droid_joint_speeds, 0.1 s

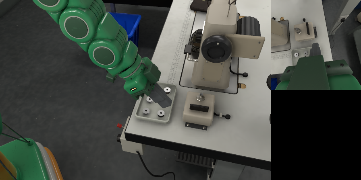R joints -62 12 -11 29 26 -3 8, 379 612 843, 43 44 -79, 71 -70 0, 0. Camera 742 365 1360, -62 28 -73, 48 87 -7

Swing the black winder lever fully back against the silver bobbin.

[0.27, 0.09, -0.13, -0.14, 0.05, 0.09, 0.00, 1.00]
